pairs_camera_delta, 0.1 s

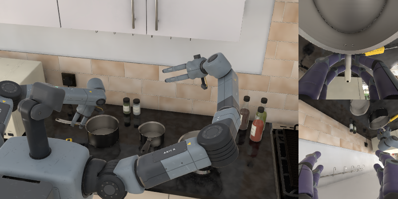R 153 -131 1697, -44 2 90, -86 28 -42, 151, tips 22 -87 176, 22 87 176, -22 87 176, -22 -87 176. L -380 129 1986, -44 71 56, -17 54 -82, 0, tips 22 11 174, 22 -6 174, -22 -16 174, -22 17 174. Camera 1274, 0 -84 -55

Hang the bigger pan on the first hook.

R: position x=+0 y=+0 z=-1 thumb thumb_x=+0 thumb_y=+0 thumb_z=+0 index index_x=+0 index_y=+0 index_z=+0 middle middle_x=+0 middle_y=+0 middle_z=+0 ring ring_x=+0 ring_y=+0 ring_z=+0 | L: position x=+1 y=-3 z=-3 rotation rx=-0.1 ry=+0.3 rz=-0.7 thumb thumb_x=+0 thumb_y=-17 thumb_z=-8 index index_x=+0 index_y=+25 index_z=-14 middle middle_x=+0 middle_y=+28 middle_z=-14 ring ring_x=+0 ring_y=-29 ring_z=-14
